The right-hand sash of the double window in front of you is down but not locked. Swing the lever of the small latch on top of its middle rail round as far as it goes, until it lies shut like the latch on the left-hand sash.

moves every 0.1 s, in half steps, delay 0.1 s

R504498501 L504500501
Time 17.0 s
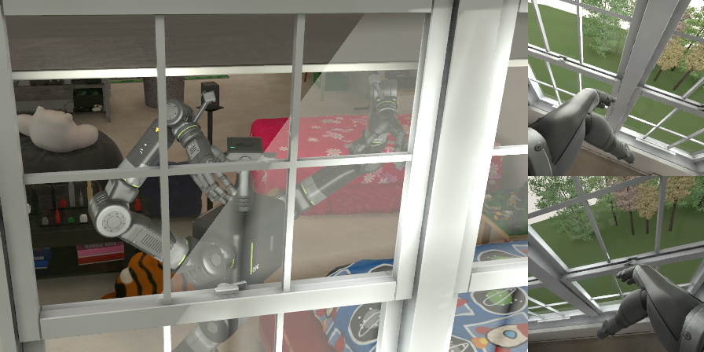C523 R488662617575566498491507401096t515488623i521606624m504606625r487607622l472604602e410692630 L582662667448567447427497569096t515512623i521394624m504394625r487393622l472396602e591695753

Rt507504501i500503499m500501500
Rt537527501i501509496m500509499r500504499
Rt558557487i503525486m500522495r499513495l497504497
Rt549581466i505530479m500538483r497528485l494509493
Rt509586453i504527478m500535479r496531480l490516486
Rt486560464r496521484l491516485
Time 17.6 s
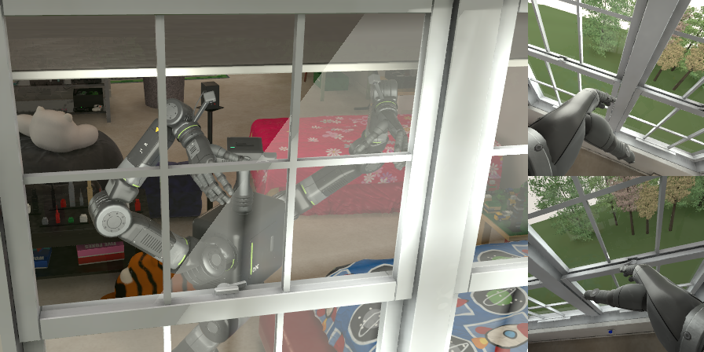C523 R488662617575566498491508401073t574541612i524627613m504631619r486622616l469607601e410692630 L582662667448567447427497569096t515512623i521394624m504394625r487393622l472396602e591695753

Rt481531480i501505495l495508492
Rt491510493i499500500m501500500l498502497
Rt496494505i493477517m500478515r500489509l499499501
Rt492479513i490443525m500424517r502450521l502477512
Rt482465512i494422518m501400482r506410500l510438506
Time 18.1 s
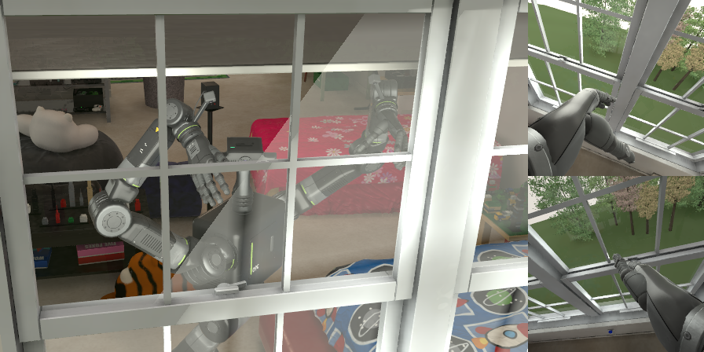C523 R488662617575566498491508401024t560600577i523632609m504646609r482640602l462617592e410692630 L582662667448567447427497569096t515512623i521394624m504394625r487393622l472396602e591695753

Rt470457501i498440505m502423454r507415460l515426477
Rt472465494m502469456r505452447l511450456
Rt481477493i500492498l508483467
hold
Rt497498498i500498499r500500497l501500495
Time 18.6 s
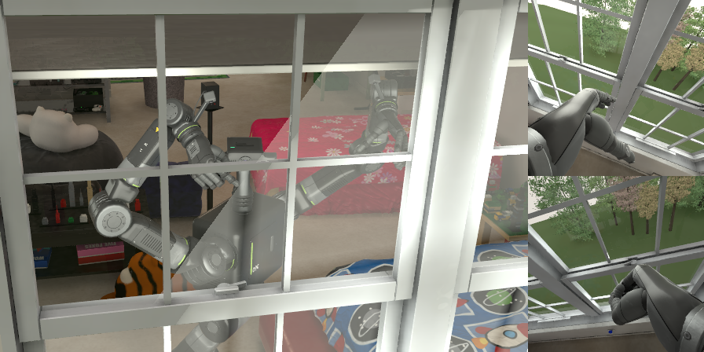C523 R488662617575566498491508401000t525549583i516554626m506544576r490540569l477538565e410692630 L582662667448567447427497569096t515512623i521394624m504394625r487393622l472396602e591695753

R504502492492504503500t498498499i501496499m500500499
R506506481480510509500i500497500
R511512469472516512500i500497500
R512518460469518515500i500497499
R512520454470518517500
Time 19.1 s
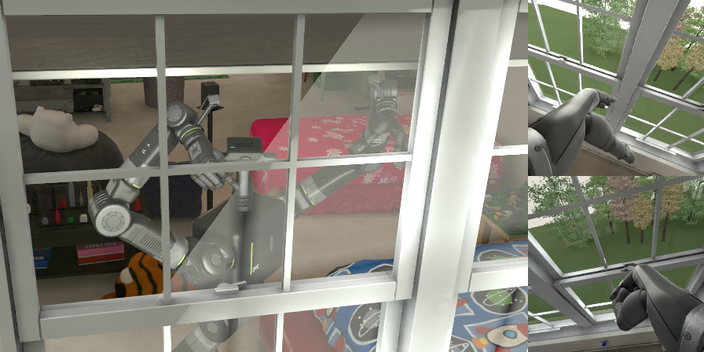C523 R488663613572568486485496401000t521545580i517550625m506544574r490540566l478538560e410692630 L582662667448567447427497569096t515512623i521394624m504394625r487393622l472396602e591695753

R512520449470516518500
R512522449470516518500
R514522449471516520500
R513522451474516522500
R515522451475516525500
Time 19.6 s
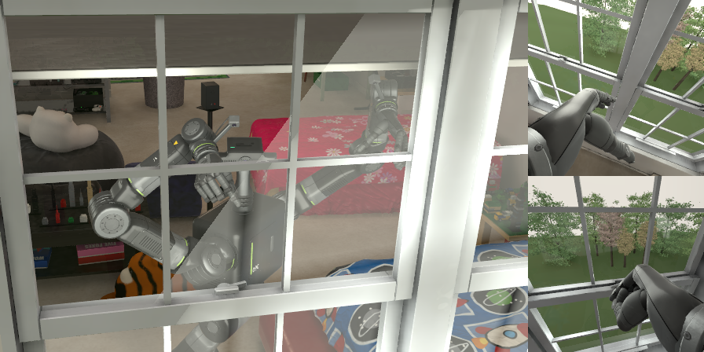C523 R490669600557571458474468409000t521544580i517548624m506544574r490540566l478538560e410693629 L582662667448567447427497569096t515512623i521394624m504394625r487393622l472396602e591695753

R513524451477516527500
R515524451480516528500
R515524451482516527500
R515524451482516529500
R513526451486516532500e525484487
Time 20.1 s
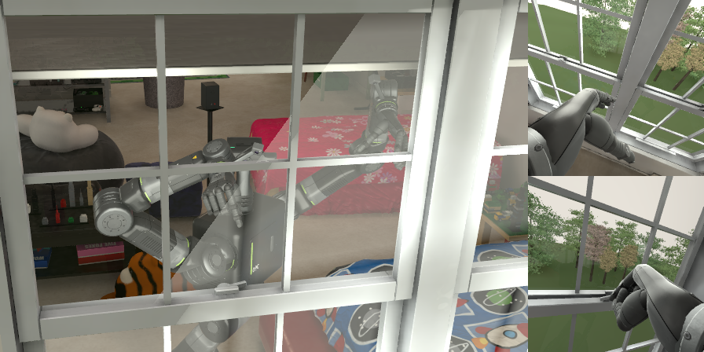C523 R492675586533572438472445421000t521544580i517548624m506544574r490540566l478538560e413690629 L582662667448567447427497569096t515512623i521394624m504394625r487393622l472396602e591695753

R514526449486516534500e533486472
R514526449490516533500e537486471
R514526449492516532500
R512522456493518534500
R512518466494518534500e540472495
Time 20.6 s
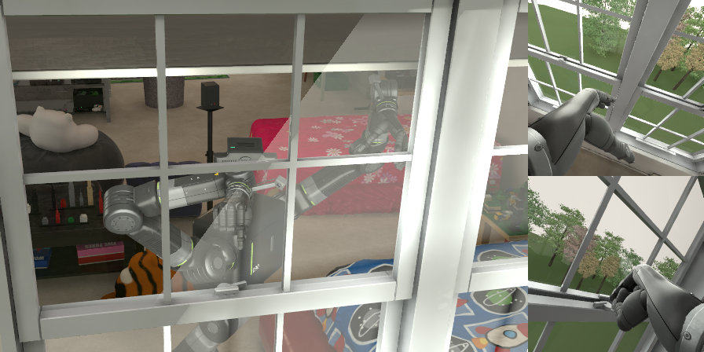C523 R493682573503570429480430431000t521544580i517548624m506544574r490540566l478538560e420686624 L583662667448567447427497569096t515512623i521394624m504394625r487393622l472396602e591695753

R511510482496514525500e533482491
R506504492e516494492
hold
R498498501500500500500 L498498501
hold
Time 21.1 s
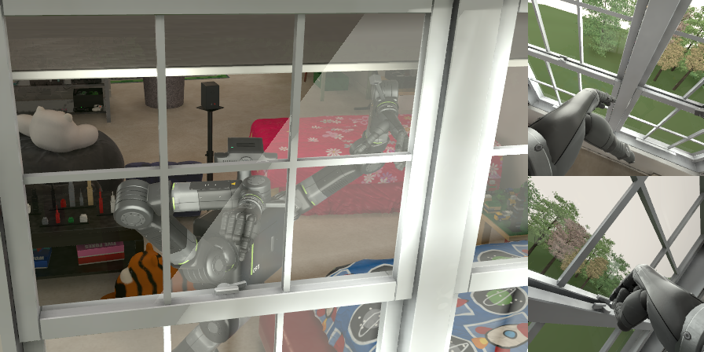C523 R494685568485567427486425435000t521544580i517548624m506544574r490540566l478538560e427682623 L583662667448567447427497569096t515512623i521394624m504394625r487393622l472396602e591695753

R503504495
R511520469
R517536446502498499500
R517544444
R512538460
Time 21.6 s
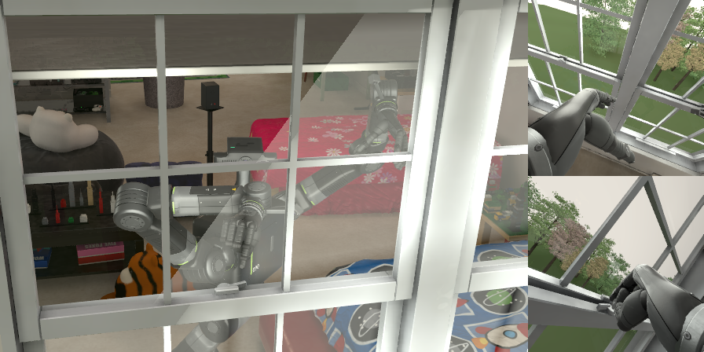C523 R496690561485567428487426434000t521544580i517548624m506544574r490540566l478538560e428685618 L582662667448567447427497569096t515512623i521394624m504394625r487393622l472396602e591695753

R506530479
R502522493
R499514503
R498506507
R498506513
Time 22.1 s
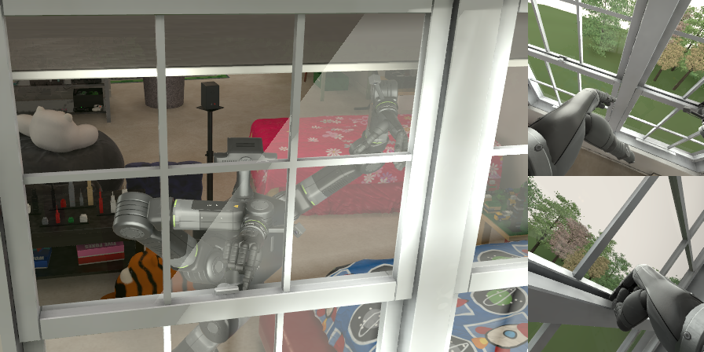C523 R497696556485567428487426434000t521544580i517548624m506544574r490540566l478538560e428686615 L582662667448567447427497569096t515512623i521394624m504394625r487393622l472396602e591695753

R498508518
R493508522501494502500
R486508526501488502500
R476506529500480500500i501492498
R466502531500476500500i502487496
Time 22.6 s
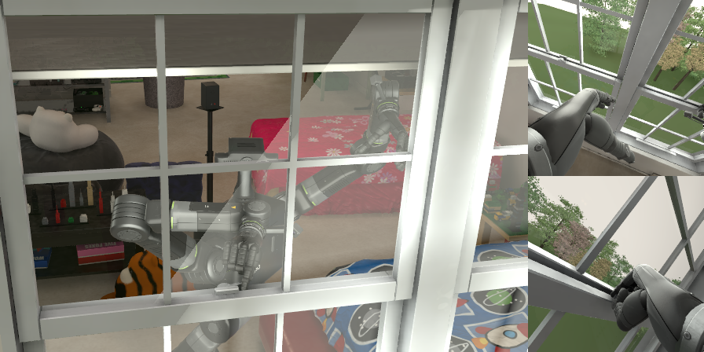C523 R497698559488567427490426434000t521544580i516558627m506544574r490540566l478538560e425689615 L584662666448567447427497569096t515512623i521394624m504394625r487393622l472396602e591695753

R457498529500472500500i502484496
R451496525502470499500i502485495
R451492517502466499500i501487496
R450490508500466500500i501488496e446608484
R452488502500464500500i501488496e457610485
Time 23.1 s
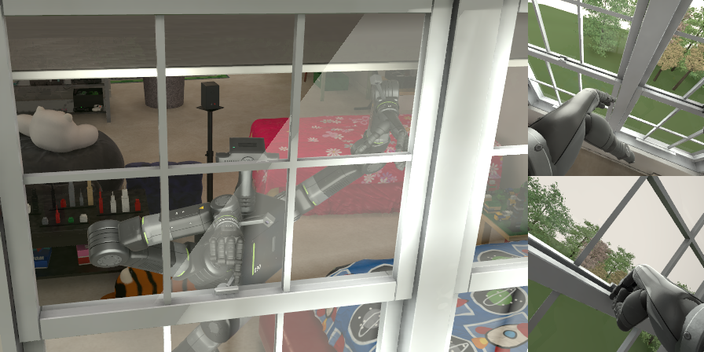C523 R490697565510568427509426433000t521544580i518549625m506544574r490540566l478538560e406714612 L583662667447567447427497569096t515512623i521394624m504394625r487393622l472396602e591695753

R453490497500464500500i501492497e465608489
R451492493500462500500i500495498
R448494490500464500500
R445494481499464498500i500496498 L490496501
R446494472499464498500
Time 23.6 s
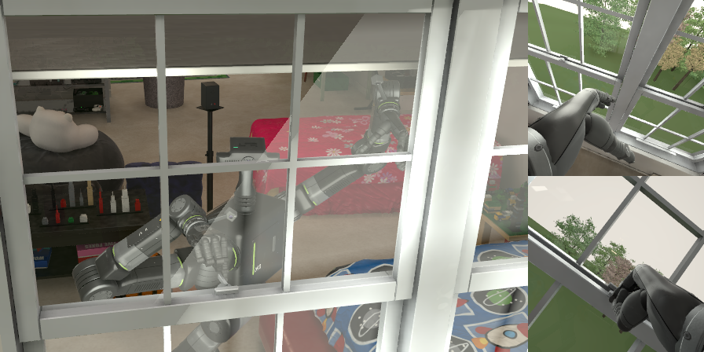C523 R484696564531568434529427439000t521544580i518544623m506544574r490540566l478538560e400733611 L584662667447567447427497569096t515512623i521394624m504394625r487393622l472396602e591695753

R450494464499464498500i500498499
R456498458500464500500
R468500454498466501500
R476500455498470501500i499504502
R486500465498482501500i498507504
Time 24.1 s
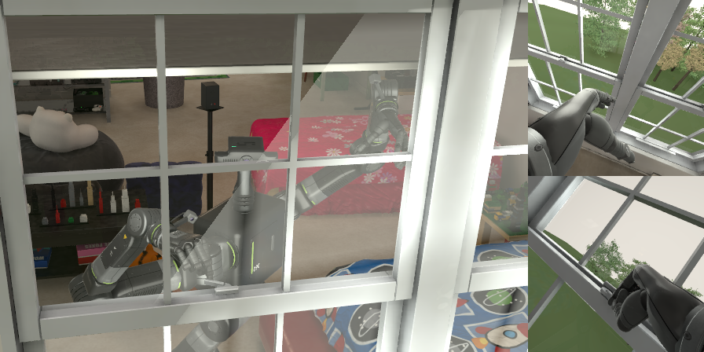C523 R477695559552567447547426451000t521544580i519536620m506544574r490540566l478538560e398744613 L583662668448567447427497569096t515512623i521394624m504394625r487393622l472396602e591695753

Ri498509504 L502500493
Ri497511505
R496502482500502500500i497514506
Ri496516506
R489498498i496517506
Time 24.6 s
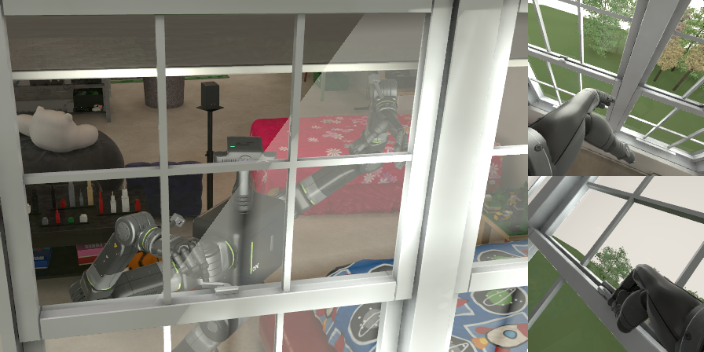C523 R476695558556567452551426456000t521542581i519536620m506544574r490540566l478538560e399745611 L582662668448567447427497569096t515512623i521394624m504394625r487393622l472396602e591695753

R474496524i496518507
R456484545i496519506
R441468558i497515503
R430456568i499500500
R424452574i501495499
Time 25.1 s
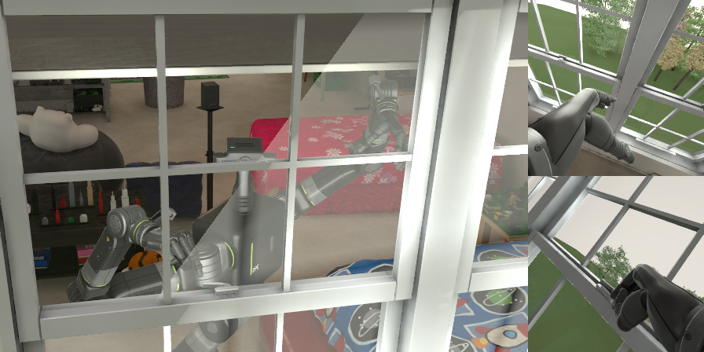C523 R468693564556567451550426455000t521544580i516556626m506544574r490540566l478538560e396746615 L582662666448567447427497569096t515512623i521394624m504394625r487393622l472396602e591695753

R426456574i501493499
R435464564i501494498
R457476542
R482488517
R499496503
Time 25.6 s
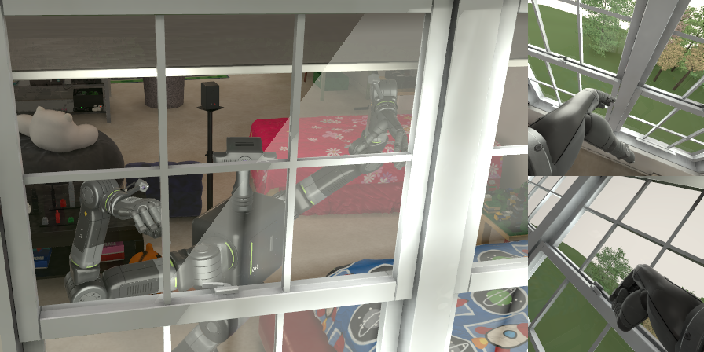C523 R451683581556567451550426456000t521544580i517546624m506544574r490540566l478538560e393743622 L582662667448567447427497569096t515512623i521394624m504394625r487393622l472396602e591695753

Ri500502501
hold
R505498503
hold
hold
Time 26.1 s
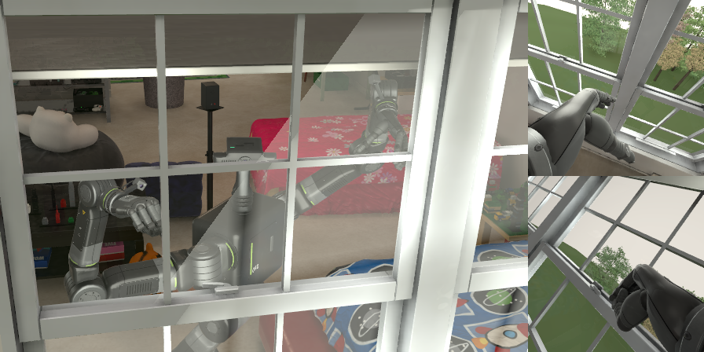C523 R450683581556567452551426456000t521544580i518548624m506544574r490540566l478538560e393743622 L582662667448567447427497569096t515512623i521394624m504394625r487393622l472396602e591695753

hold
hold
hold
hold
hold
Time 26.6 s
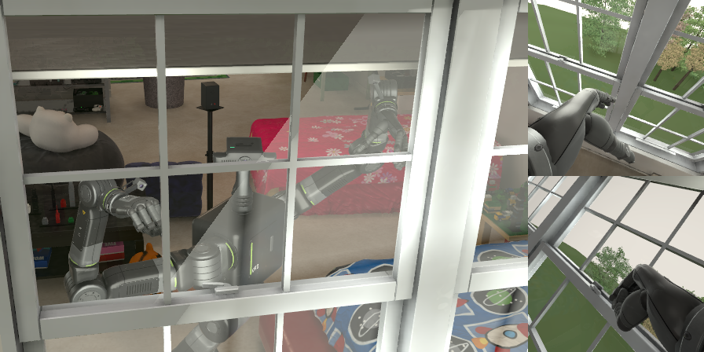C523 R450683581556567451551426456000t521544580i518548625m506544574r490540566l478538560e393743622 L582662667448567447427497569096t515512623i521394624m504394625r487393622l472396602e591695753

hold
hold
hold
hold
hold
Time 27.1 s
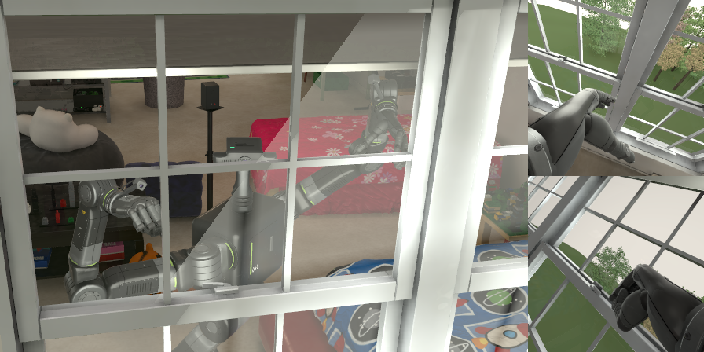C523 R450683581556567451551426456000t521544580i518548625m506544574r490540566l478538560e393743622 L582662667448567447427497569096t515512623i521394624m504394625r487393622l472396602e591695753

done
